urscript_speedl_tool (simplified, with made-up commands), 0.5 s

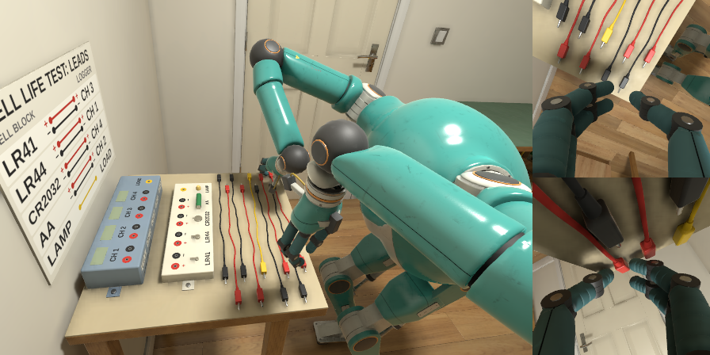R 64 505 802, -16 65 75, -94 -33 8, 17, tips 0 -17 145, 12 17 147, -12 17 147. L 103 401 375, -3 99 14, 82 -6 58, 17, tips 0 18 145, 12 -16 146, -12 -16 146. Base. Camera 526, 5 55 83, 100 -8 0

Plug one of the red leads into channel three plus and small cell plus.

right: speedl(in_tool([0.004, -0.002, 0.003, 0.00, 0.00, 0.00]), a=5)
right: rq_move(240)
right: set_thumb([0.000, 0.011, -0.001])
right: set_index([0.000, -0.011, 0.000])
right: set_middle([0.000, -0.011, 0.000])
left: speedl(in_tool([0.000, 0.000, 0.000, 0.00, 0.00, 0.00]), a=5)
left: rq_move(219)
left: set_thumb([0.000, 0.000, 0.000])
left: set_index([0.000, 0.000, 0.000])
left: set_middle([0.000, 0.000, 0.000])
set_base([0.000, 0.000, 0.000])
